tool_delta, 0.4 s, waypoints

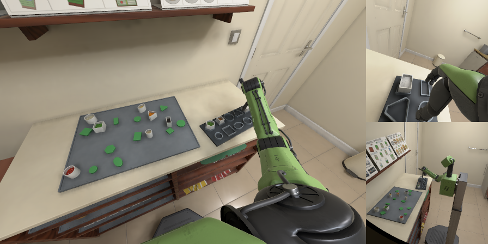R 409 493 554, -1 98 17, 99 -1 14, 74, tips 14 2 124, 23 91 125, 6 91 125, -10 40 65. Base. Head -18 48. Camera 592, 0 74 67, 100 0 0

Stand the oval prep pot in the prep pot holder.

R492495499500499505501t500499500i500500500m500500500r500500500 B500500500 E501500
